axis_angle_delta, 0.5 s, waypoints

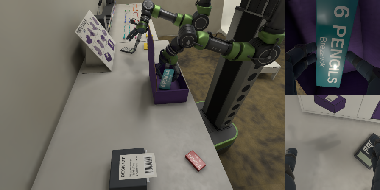R 524 -323 116, 61 -2 -79, -2 -100 2, 126, tips 0 -76 145, 12 74 147, -12 74 147. L 451 58 74, 0 0 -100, 82 -58 0, 49, tips 0 32 145, 12 -35 146, -12 -35 146. Base. Camera 778 649 571, -22 -70 -68, -94 34 -3

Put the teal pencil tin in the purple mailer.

right position: 0.0 0.0 0.0; rotation: -0.97 -0.22 0.09 0.1; gripper: 12.6; thumb: 0.0 0.0 0.0; index: 0.0 0.0 0.0; middle: 0.0 0.0 0.0
left position: 0.0 0.0 -5.1; rotation: -0.71 -0.67 -0.22 0.2; gripper: 3.5; thumb: 0.0 -1.8 -0.4; index: 0.0 1.7 -0.4; middle: 0.0 1.7 -0.4
base: 0.0 0.0 0.0
